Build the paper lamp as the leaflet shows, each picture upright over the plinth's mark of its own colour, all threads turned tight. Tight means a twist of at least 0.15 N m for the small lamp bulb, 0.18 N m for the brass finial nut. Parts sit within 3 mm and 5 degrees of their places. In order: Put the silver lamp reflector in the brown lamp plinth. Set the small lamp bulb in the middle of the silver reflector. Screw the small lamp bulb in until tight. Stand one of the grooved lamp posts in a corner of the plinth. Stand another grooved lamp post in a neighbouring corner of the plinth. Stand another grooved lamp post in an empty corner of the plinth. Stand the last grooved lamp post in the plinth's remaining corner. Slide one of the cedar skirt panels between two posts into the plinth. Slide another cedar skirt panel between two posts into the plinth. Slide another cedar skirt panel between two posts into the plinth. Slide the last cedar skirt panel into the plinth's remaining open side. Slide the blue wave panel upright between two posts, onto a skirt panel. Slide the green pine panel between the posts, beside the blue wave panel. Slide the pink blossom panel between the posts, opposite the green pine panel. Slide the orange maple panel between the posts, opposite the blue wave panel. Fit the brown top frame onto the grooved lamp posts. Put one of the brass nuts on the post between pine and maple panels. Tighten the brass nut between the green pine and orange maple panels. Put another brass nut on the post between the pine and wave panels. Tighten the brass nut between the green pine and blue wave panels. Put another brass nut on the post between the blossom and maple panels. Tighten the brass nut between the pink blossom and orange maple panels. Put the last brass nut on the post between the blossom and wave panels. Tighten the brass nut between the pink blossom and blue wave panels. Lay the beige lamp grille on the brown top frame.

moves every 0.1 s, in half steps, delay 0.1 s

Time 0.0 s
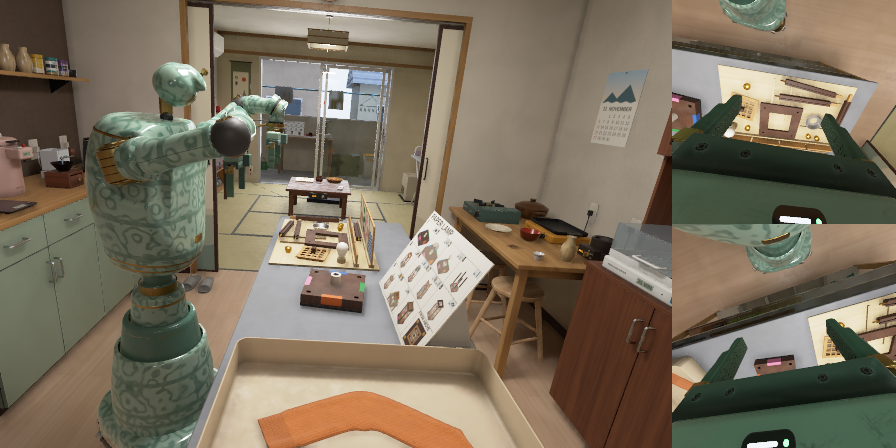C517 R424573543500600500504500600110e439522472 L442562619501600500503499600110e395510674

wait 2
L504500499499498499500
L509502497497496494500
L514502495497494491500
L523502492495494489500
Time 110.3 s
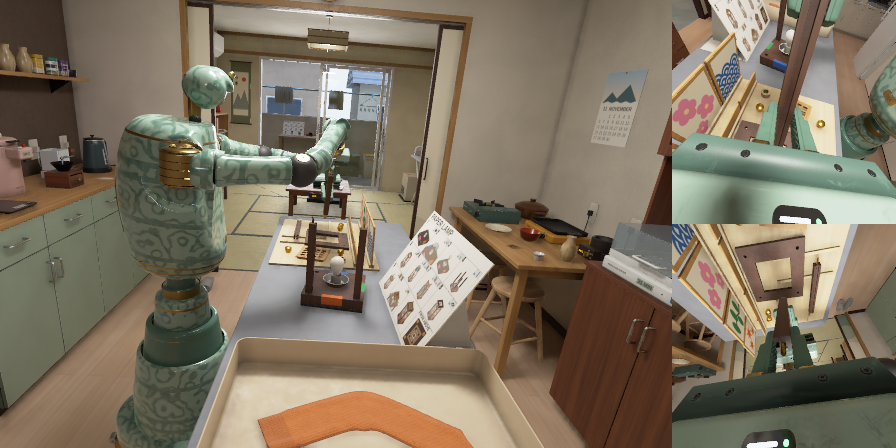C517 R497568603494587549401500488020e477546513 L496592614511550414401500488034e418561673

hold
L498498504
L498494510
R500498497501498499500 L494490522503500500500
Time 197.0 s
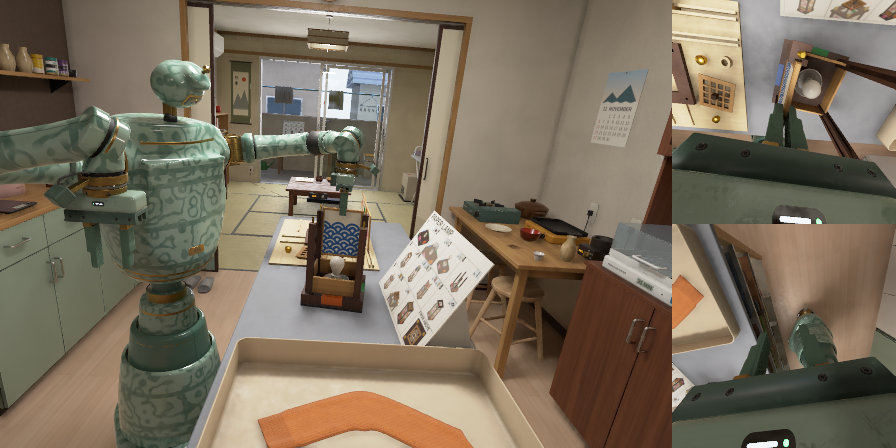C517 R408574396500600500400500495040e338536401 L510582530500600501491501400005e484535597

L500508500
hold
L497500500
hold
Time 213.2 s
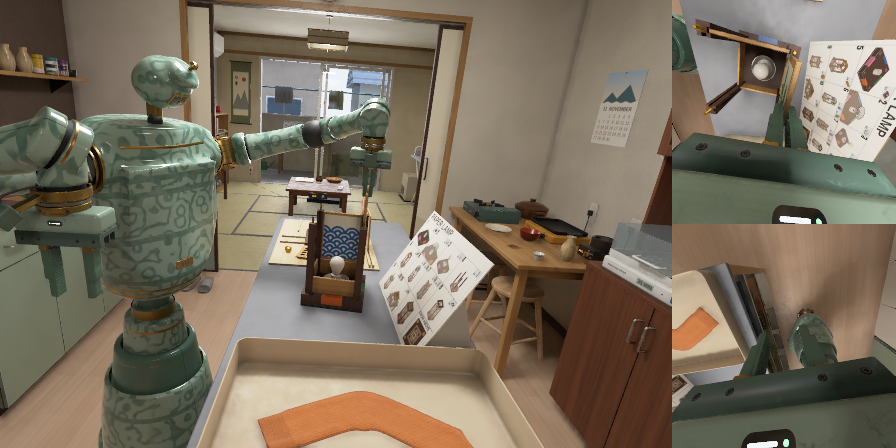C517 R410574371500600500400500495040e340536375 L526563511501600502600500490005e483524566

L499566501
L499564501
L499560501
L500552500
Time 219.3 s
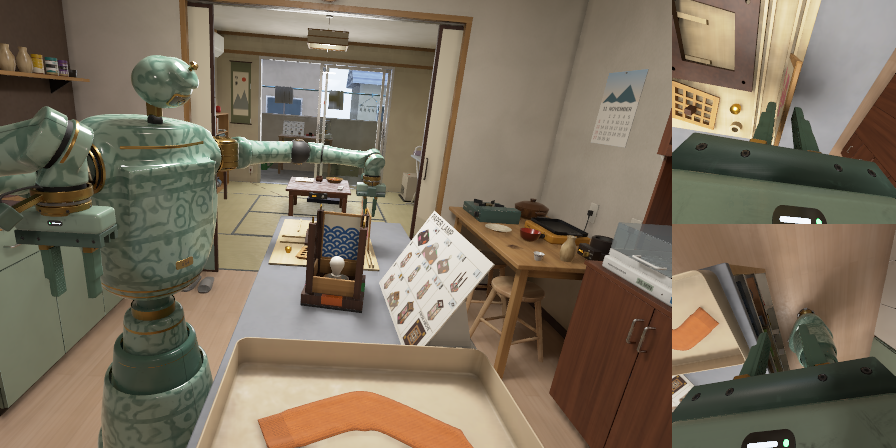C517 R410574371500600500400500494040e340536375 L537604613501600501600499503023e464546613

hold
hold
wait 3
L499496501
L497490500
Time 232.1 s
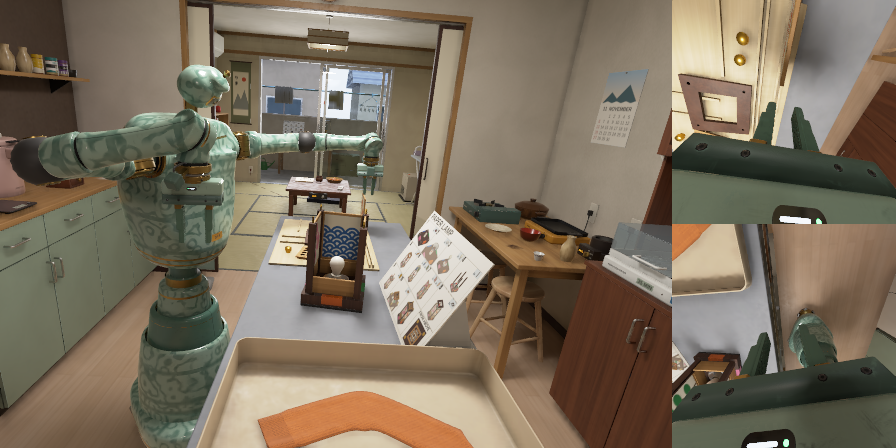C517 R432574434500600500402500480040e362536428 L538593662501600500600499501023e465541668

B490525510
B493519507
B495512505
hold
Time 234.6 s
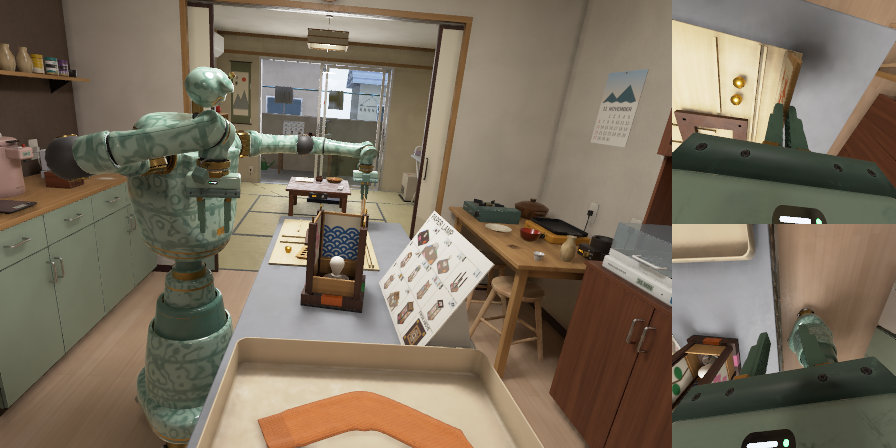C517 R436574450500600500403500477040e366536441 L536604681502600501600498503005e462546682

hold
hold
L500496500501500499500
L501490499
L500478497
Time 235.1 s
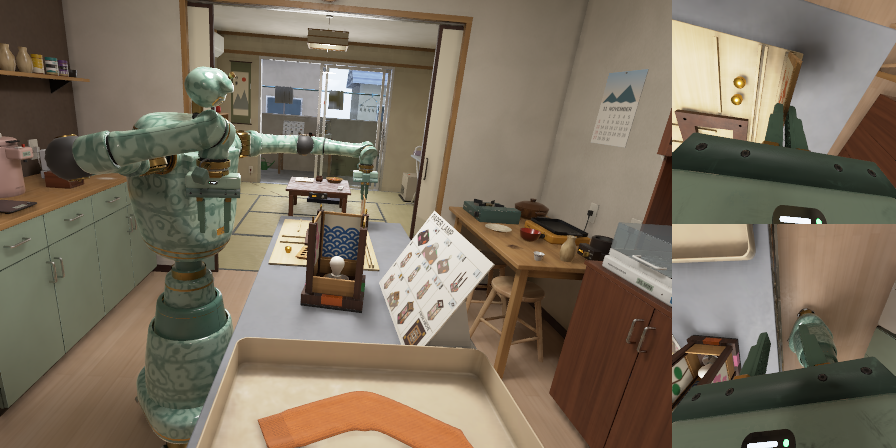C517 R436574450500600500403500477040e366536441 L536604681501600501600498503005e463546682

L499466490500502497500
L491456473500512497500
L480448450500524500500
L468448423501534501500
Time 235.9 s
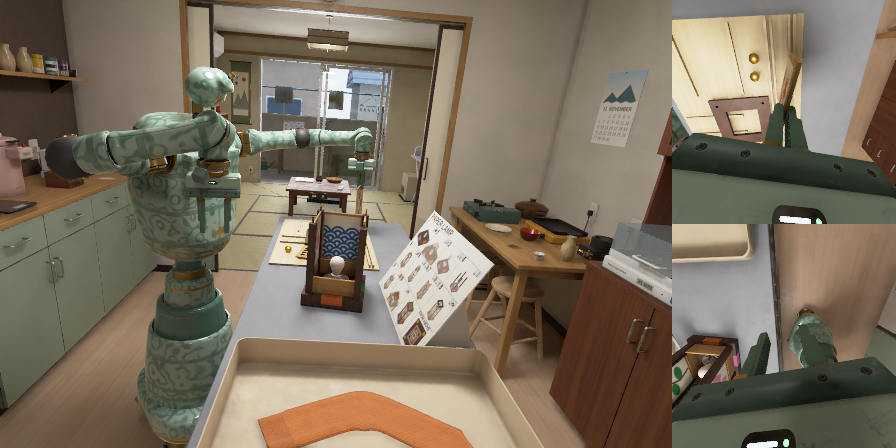C517 R436574450500600500403500477040e366536441 L529587660503600501596497472005e460539685

L459450390500548503500
L458450389500548503500
L458450391500548503500
L459450390500548503500
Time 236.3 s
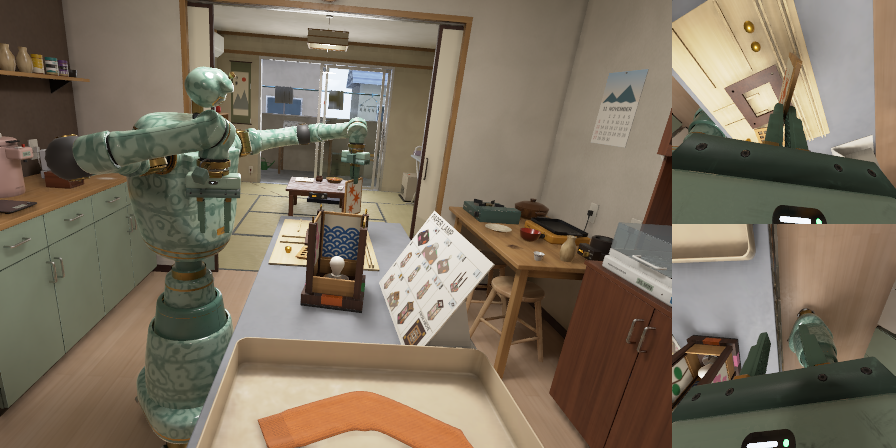C517 R436574450500600500403500477040e366536441 L520577636502600501581499441005e463534680

L459450390499548501500
L459450390500548500500
L459450393500548500500
L458450391500548500500
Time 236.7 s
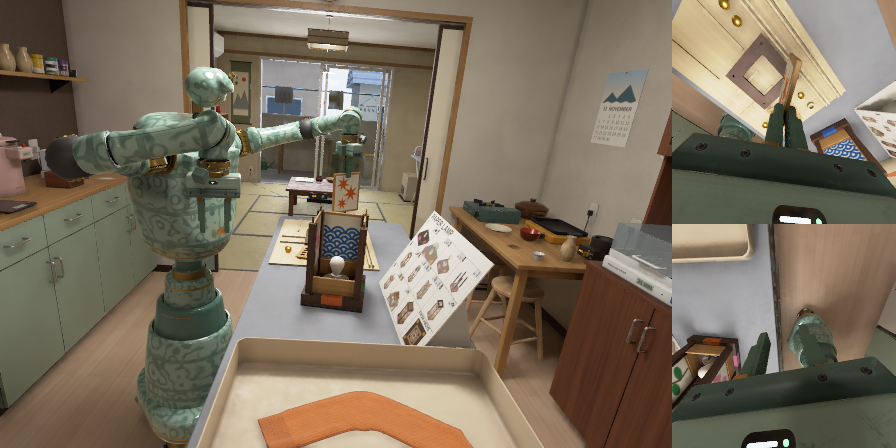C517 R436574450500600500403500477040e366536441 L512566613502600501556500417005e468527669

L459450390499548501500
L460450391499546501500
L460450391499548501500
L459452393500548500500
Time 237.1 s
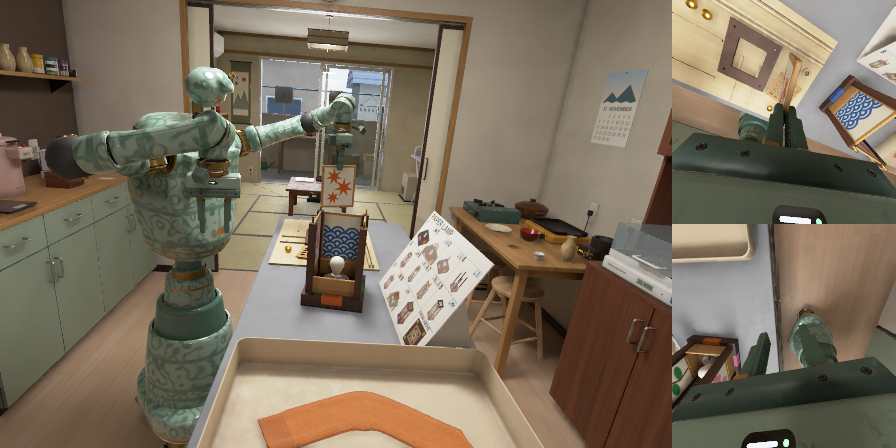C517 R436574450500600500403500477040e366536441 L504556590501600500524500403005e472519653

L458450391500548500500
L459450390497546500500
L462452393497546500500
L463452397497546500500
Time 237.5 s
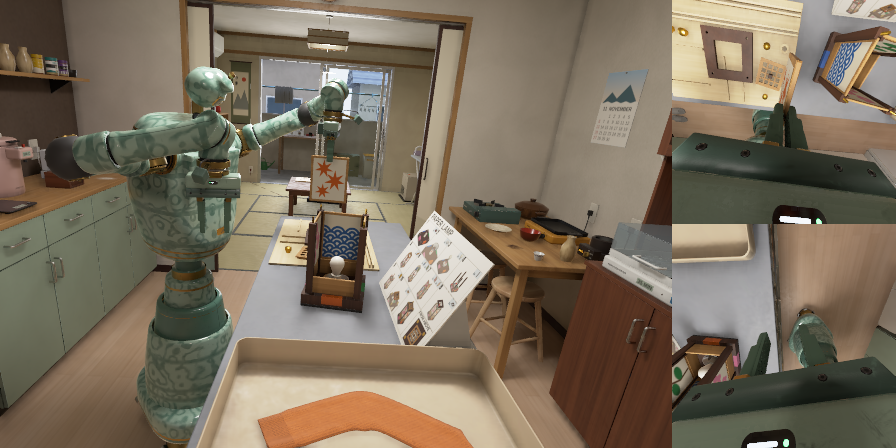C517 R436574450500600500403500477040e366536441 L496546567500600500490500400005e470510633

L464456404499542499500
L472466427499532499500
L483478453499520499500
L492488480499510501500
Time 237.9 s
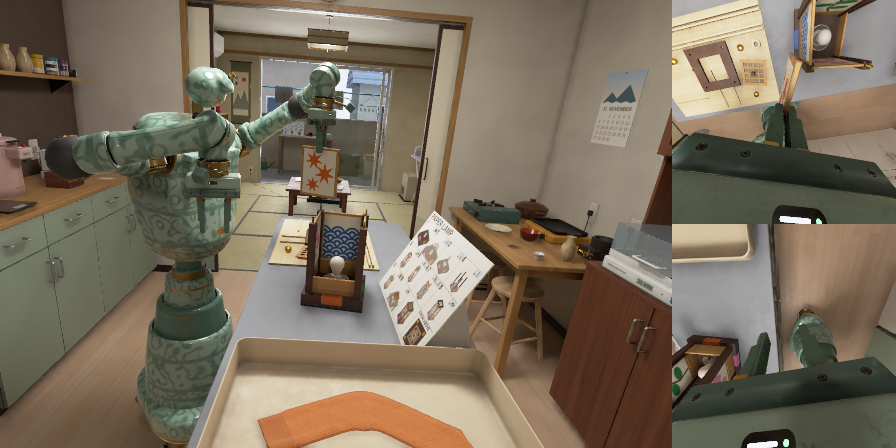C517 R436574449500600500403500477040e366536441 L488537548500600500461500408005e463504613

hold
hold
hold
L500500500
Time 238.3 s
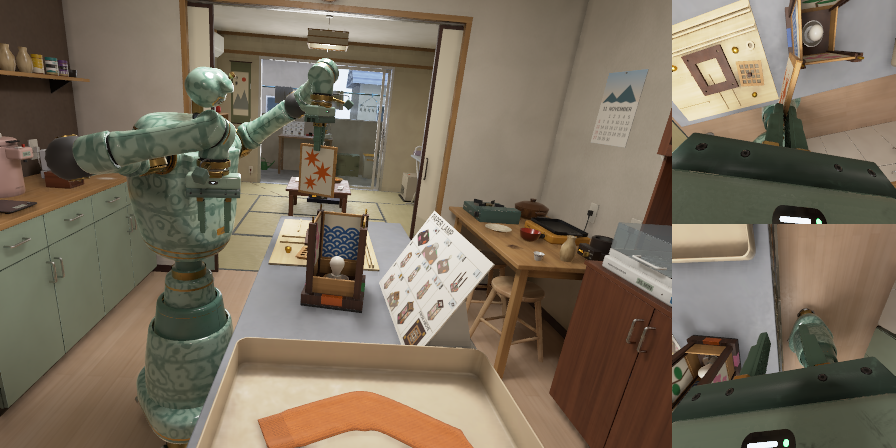C517 R436574450500600500403500477040e366536441 L487536545500600500457499410005e462503609

hold
B501498501
B502492505
B505483510
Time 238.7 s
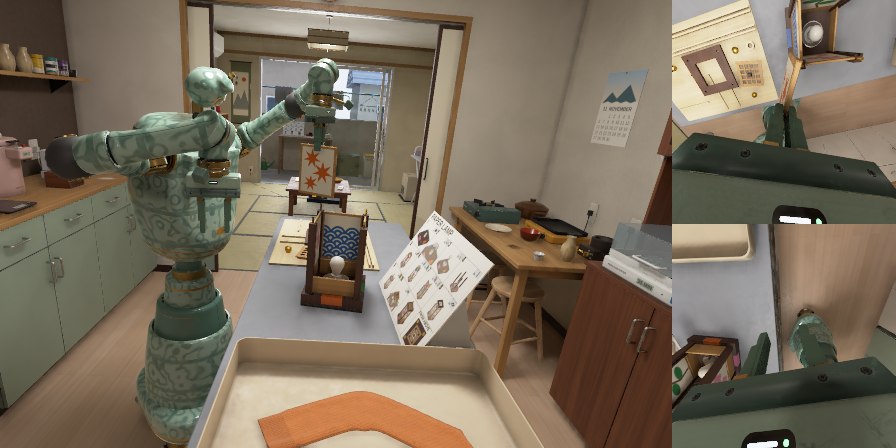C517 R436574449500600500403500477040e366536441 L488536545500600499457499410005e462503609

B508474514
B511466518
B513458523
B515451528
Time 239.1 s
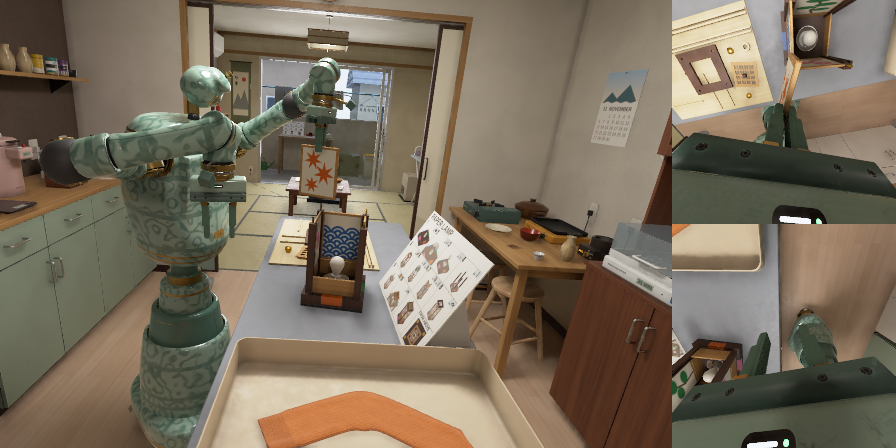C517 R442574440500600500404500472040e372536431 L489536538500600500461499408005e460503602

B518445531
B519442532
B520438534
B521436536
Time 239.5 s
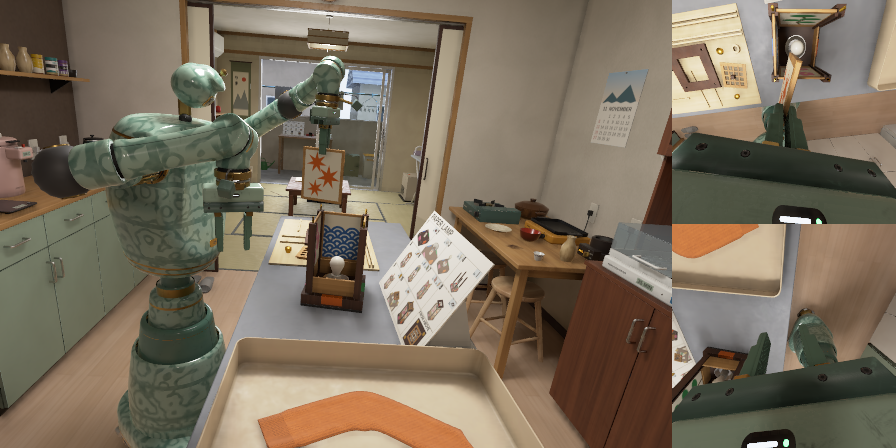C517 R455574423500600500407500464040e385536409 L493536525500600499470499405005e459503587

B521437535
B520438534
B520440533
B518445531
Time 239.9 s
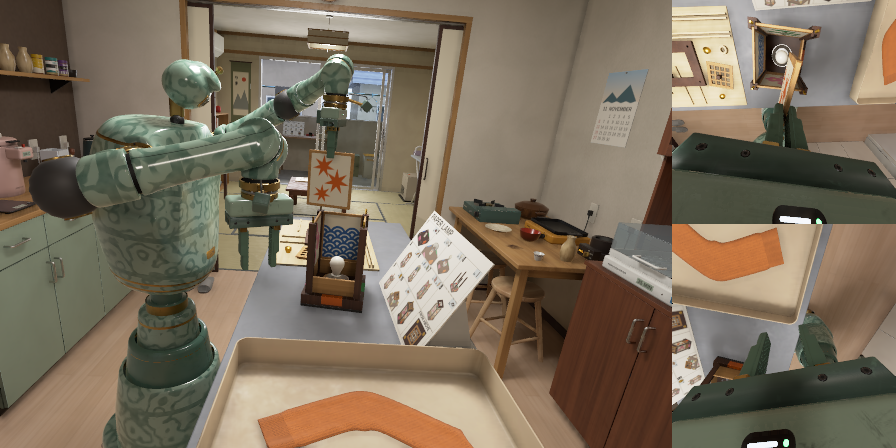C517 R471574405500600500411500455040e403536383 L499536510500600500480500402005e459503568

B517449529
B514456525
B511464520
B509471516
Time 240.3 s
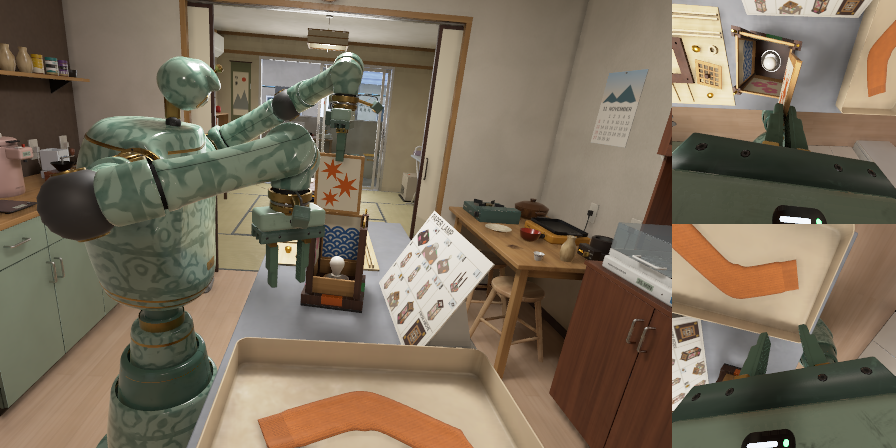C517 R485574392500600500415500448040e420536365 L505536499500600500488500401005e460503554

B506480511
B503489505
L497498506
hold
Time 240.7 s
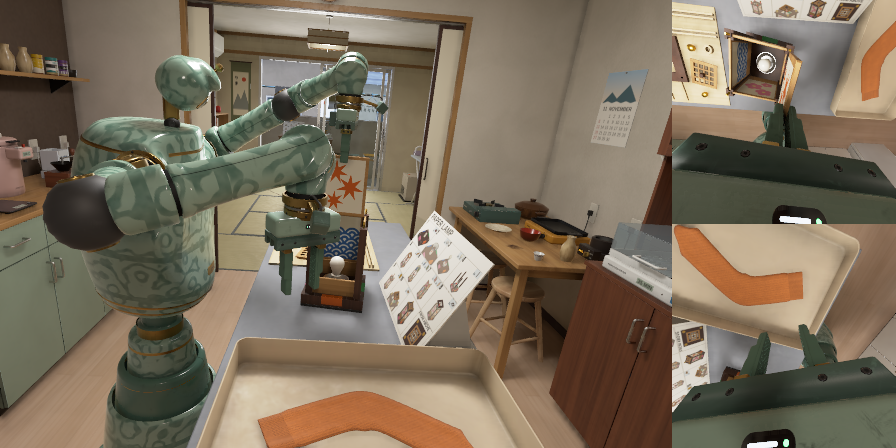C517 R490574388500600500416500445040e428536357 L507536495500600500490500400005e461503547

hold
hold
hold
hold
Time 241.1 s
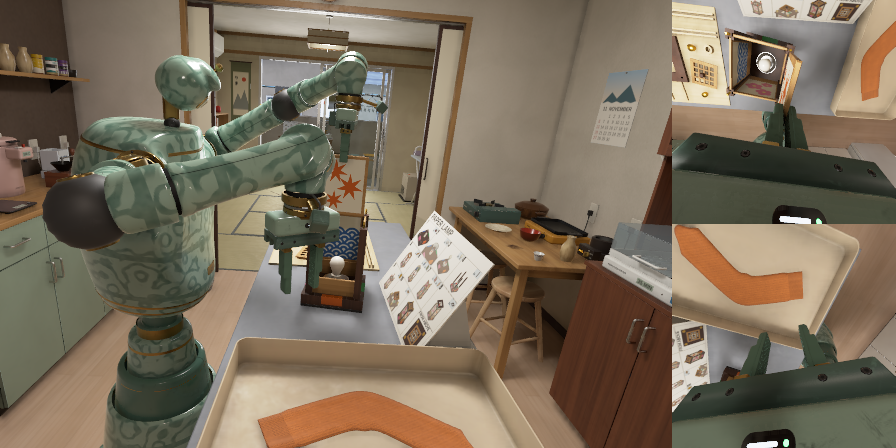C517 R490574388500600500416500445040e428536357 L507536496500600499490499400005e461503547

hold
hold
L497502500
L497506500
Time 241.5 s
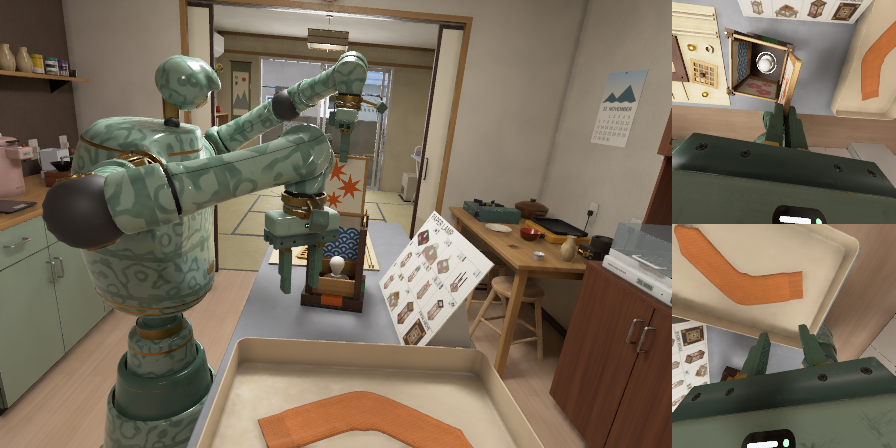C517 R490574388500600500416500445040e428536357 L507536496500600499490499400005e461503547

L497510500
L497510500501500501500
L496512498503500500500
L496512498
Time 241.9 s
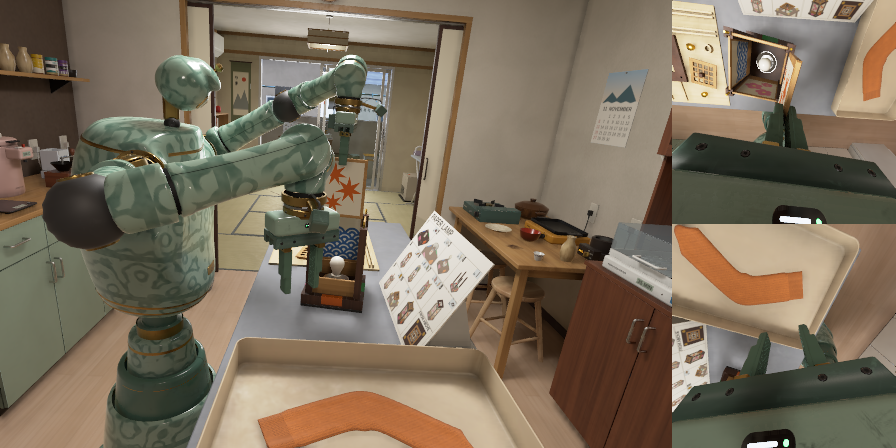C517 R490574388500600500416500445040e428536357 L506538496499600500490500400005e461504548

L497510500
L499510501
L499510501
L499510501
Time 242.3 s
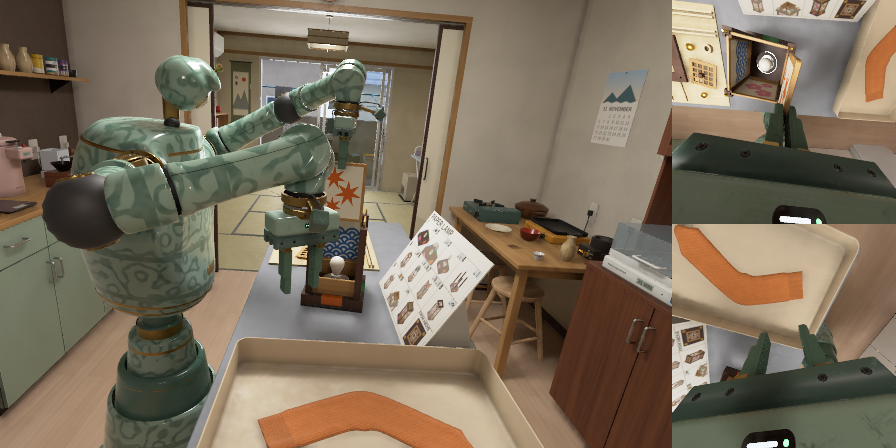C517 R490574388500600500416500445040e428536357 L506540496500600501490501400005e462505549

L500510500
L500512500
L499512501
L497510500
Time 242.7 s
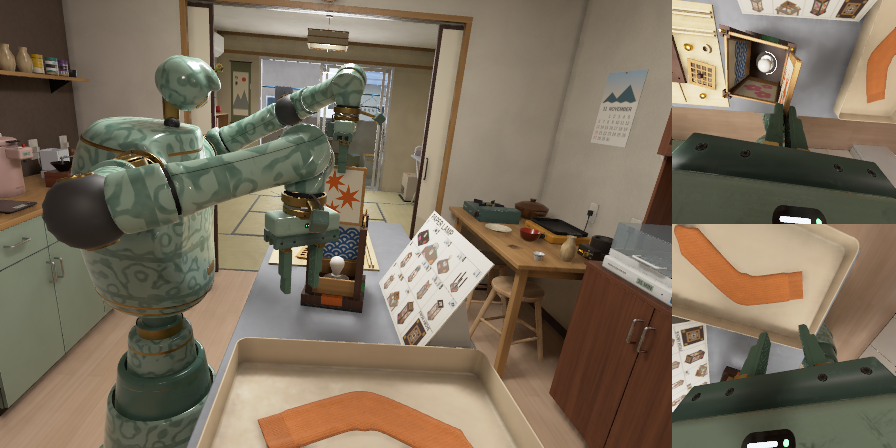C517 R490574388500600500416500445040e428536357 L506543496500600501490501400005e463507550

L497510500
L497510500
L500510500
L500508500
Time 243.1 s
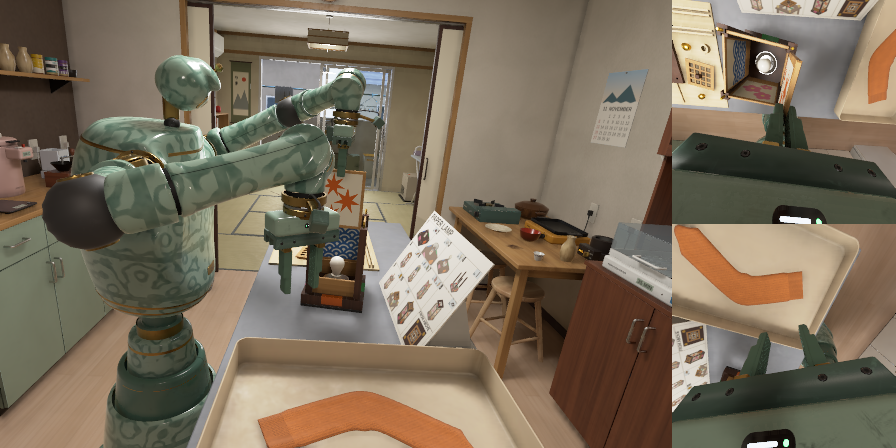C517 R490574388500600500416500445040e428536357 L506545496500600501490501400005e464508551

hold
hold
L499500501
L499508501
L499518501
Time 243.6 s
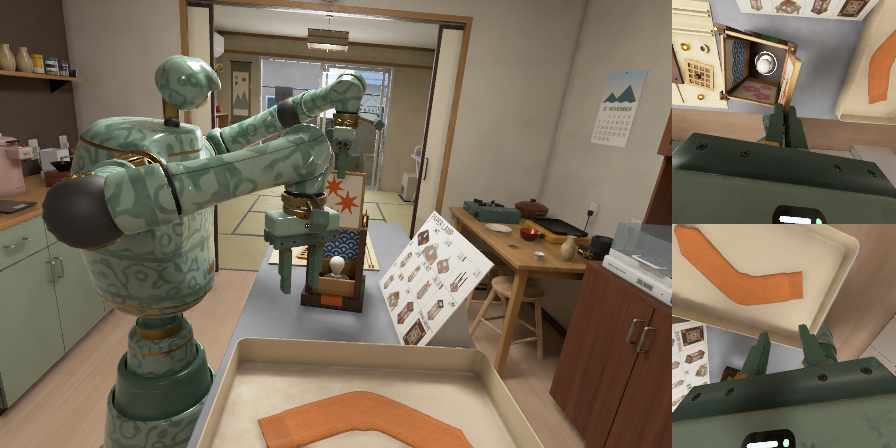C517 R490574388500600500416500445040e428536357 L506546495500600501490501400005e464509552

L499534501
L500548500500498500500
L500560500
L500564500
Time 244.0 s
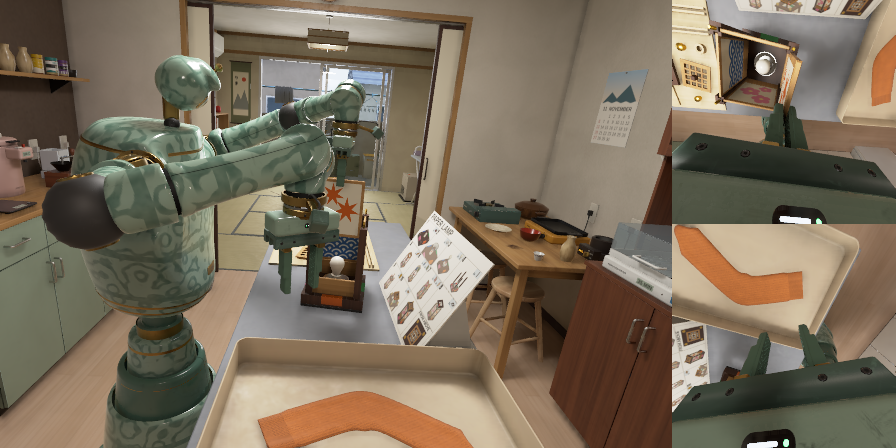C517 R490574388500600500416500445040e428536357 L506553496500600501491501400005e466513554

L499564501
L497566500
L497566500
L500564500
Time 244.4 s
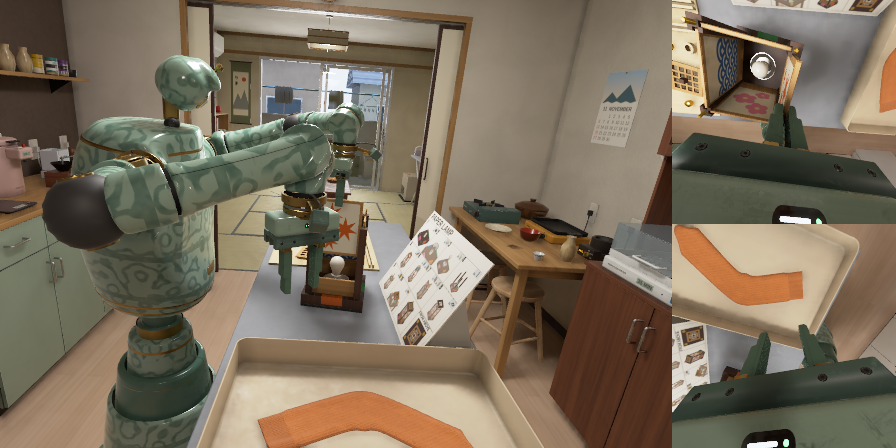C517 R490574388500600500416500445040e428536357 L506567495500600501491501400005e469521557

L499558501
L499554501
L499542501
L499528499
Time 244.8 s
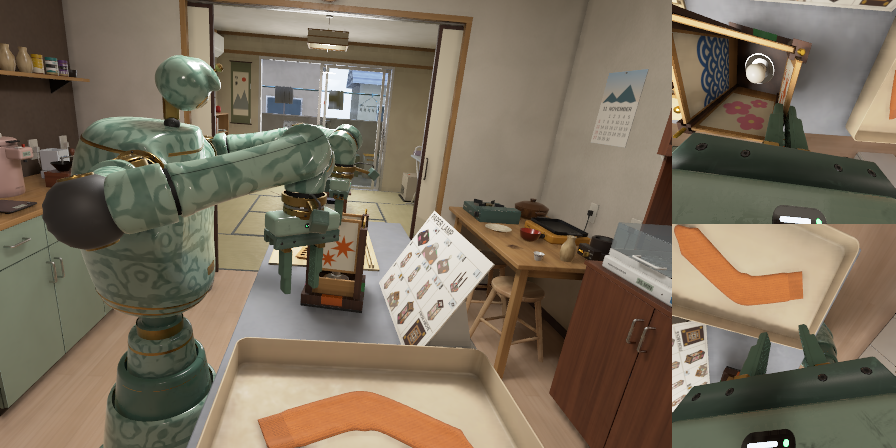C517 R490574388500600500416500445040e428536357 L506580496500600501491501400005e471529558

L499516499
L500508500
L499504501
hold
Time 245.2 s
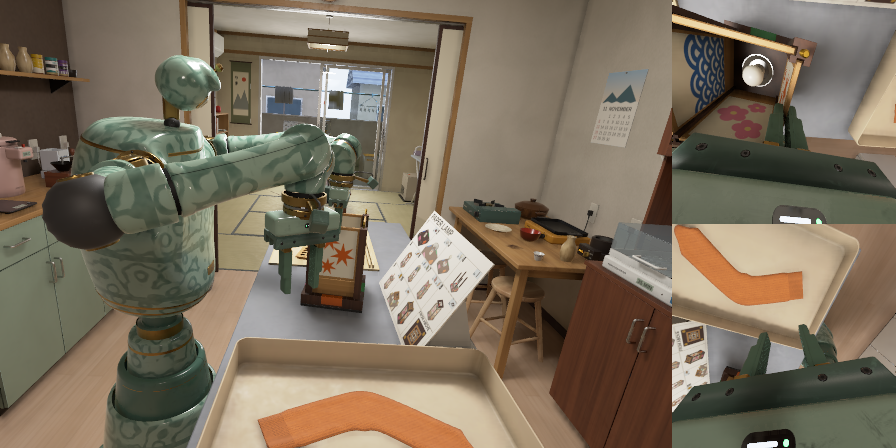C517 R490574388500600500416500445040e428536357 L506584495500600501491501400005e471531559

hold
hold
L500500500
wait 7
L500500500500500500515
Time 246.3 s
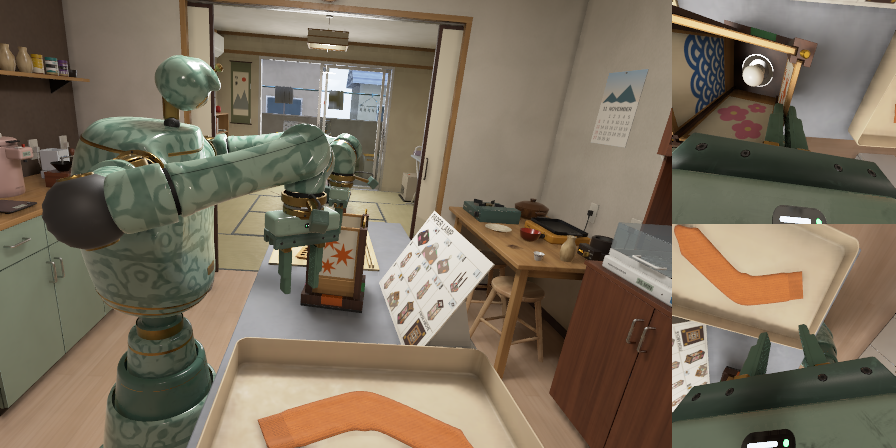C517 R490574388500600500416500445040e428536357 L506584495500600501491501400005e471531559

hold
hold
hold
L497498500
L497496500
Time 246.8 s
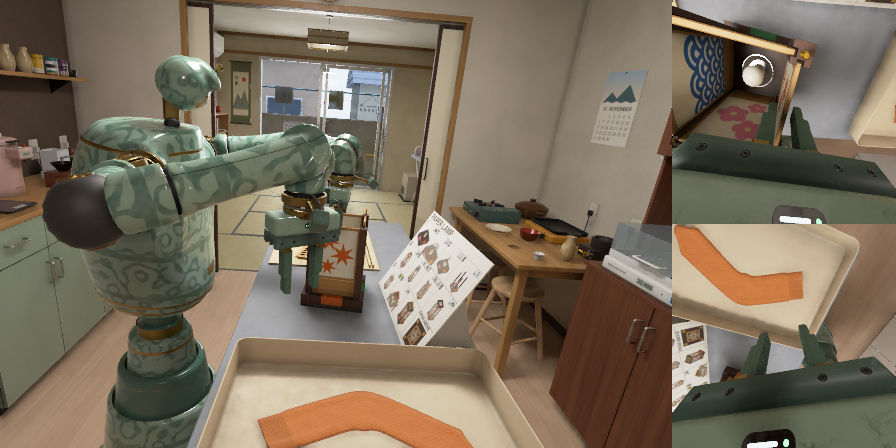C517 R490574388500600500416500445040e428536357 L506584495500600501491501400020e471531558

L497488503500498500500
L497472511500496500500
L495458524500492500536
L490450551500480500500
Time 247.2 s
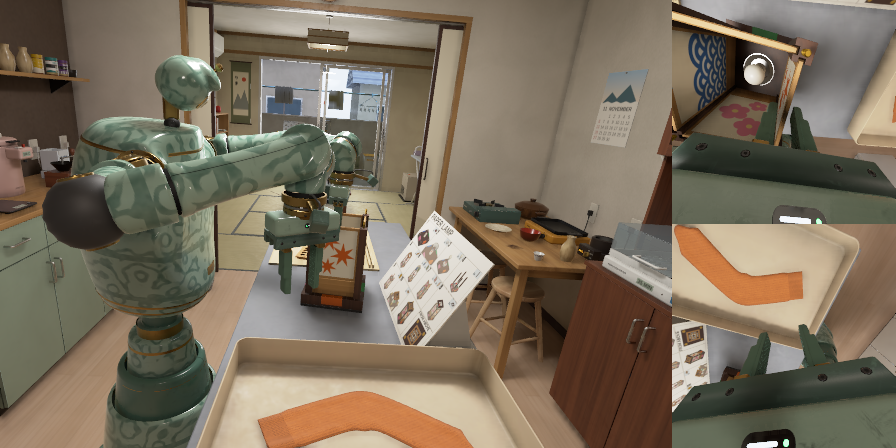C517 R490574388500600500416500445040e428536357 L506582496500600501492501400020e471530559

L482450580500470503500
L479460603500462503500
L476470617501456501500
L474486624501454501500
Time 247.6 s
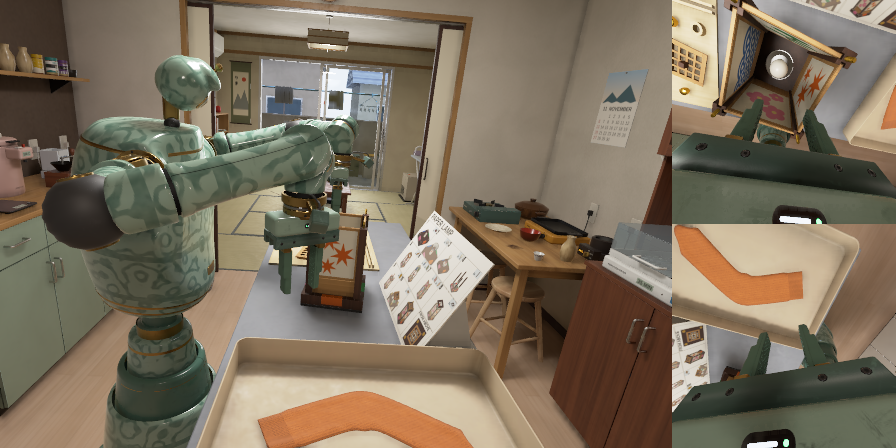C517 R490574388500600500416500445040e428536357 L503572511499600500511500401056e467525573

L474500624500454503500
L476520622501454504500
L476536620503454503500
L477548613503458503500
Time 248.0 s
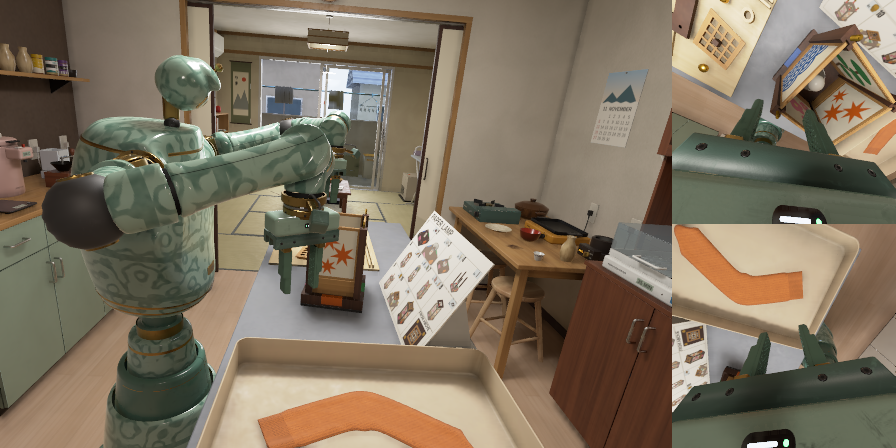C517 R490574388500600500416500445040e428536357 L498572536498600499543500410056e457527595

L476558611503458503500
L476564608503458503500
L477566607501460501500
L480566607501460501500
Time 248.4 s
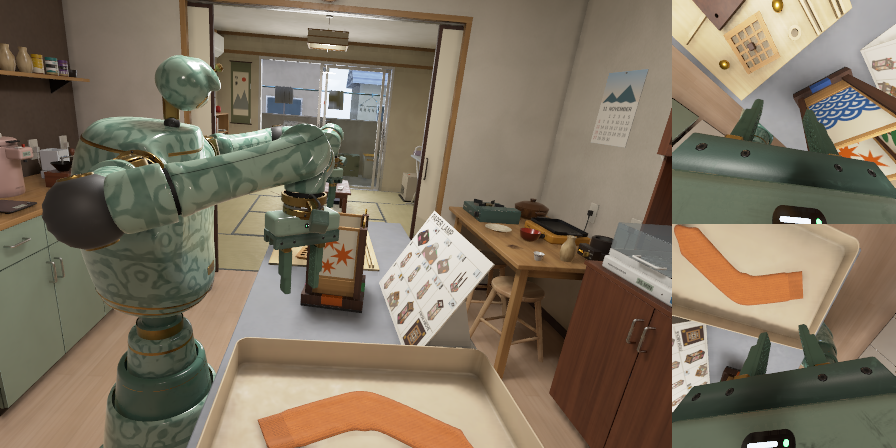C517 R490574388500600500416500445040e428536357 L493583559497600500568502427056e444534610

L480566607501460501500
L480564604503460503500
L479566606503460503500
L479566606501460501500
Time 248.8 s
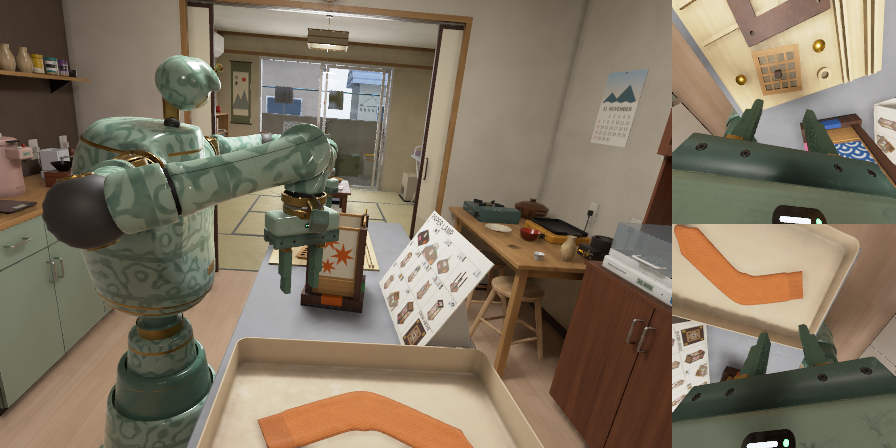C517 R490574388500600500416500445040e428536357 L489597581496600499586503449056e430542620

L477566607503460500500
L479564606503460500500
L479564603503460500500
L482562600501462501500
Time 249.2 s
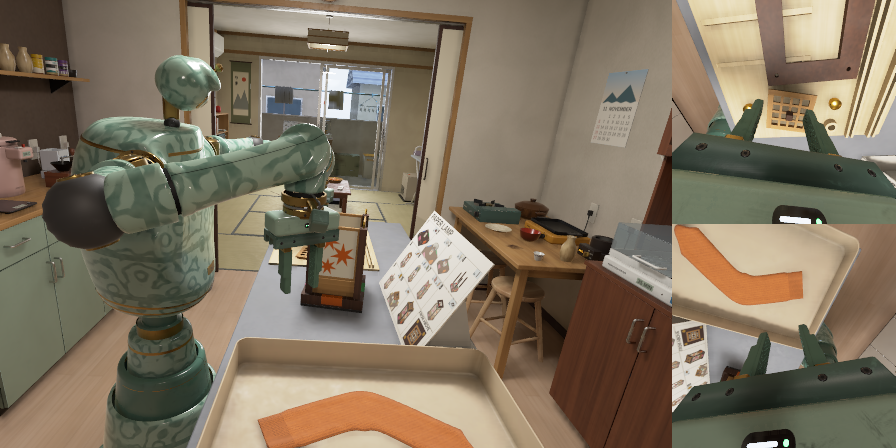C517 R490574388500600500416500445040e428536357 L484613606495600499598505480056e416548626

L483556590501466501500
L487542568503474500500
L490526545503484500500
L497510520503492500500
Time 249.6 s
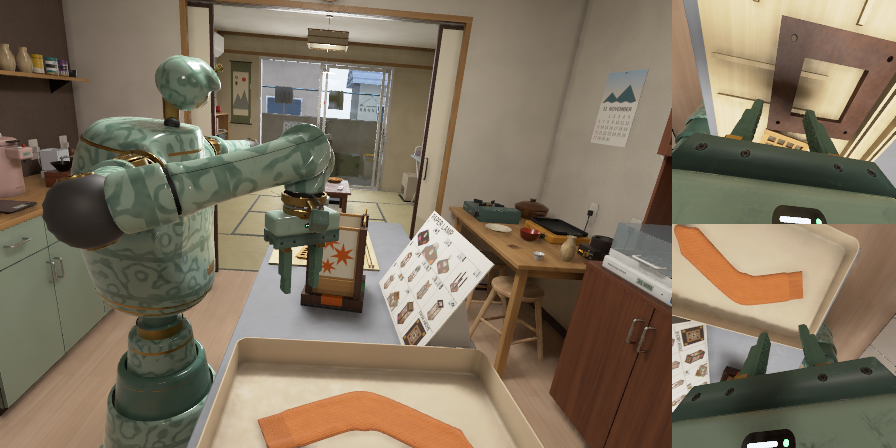C517 R490574389500600500416500445040e428536357 L481623622494600499600506501056e414550626

L500502506
hold
hold
L499512499
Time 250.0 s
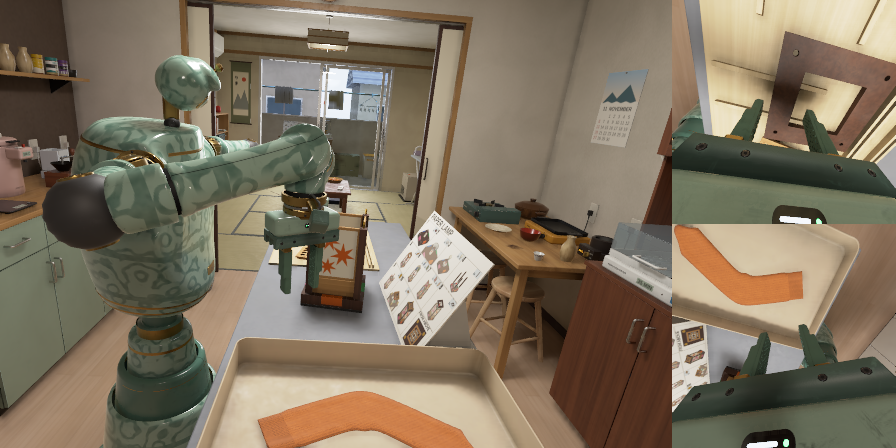C517 R490574388500600500416500445040e428536357 L480625625494600500600506504056e414550626

L497530497500502500500
L496548498501502501500
L496554498
L497546497
